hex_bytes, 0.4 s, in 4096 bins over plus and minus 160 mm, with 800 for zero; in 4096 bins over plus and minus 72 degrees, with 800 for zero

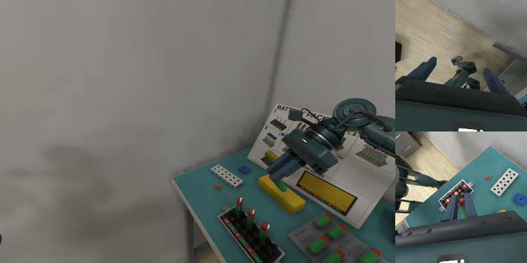R 199 263 309, -65 76 -1, -2 0 100, 17. L -428 304 129, 0 100 0, 69 0 72, 110. Base. Head 14 25. Camera 444, 0 42 91, 100 0 0

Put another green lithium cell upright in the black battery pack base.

8F68078F280C975809EB4800800800800800800000800800800800800
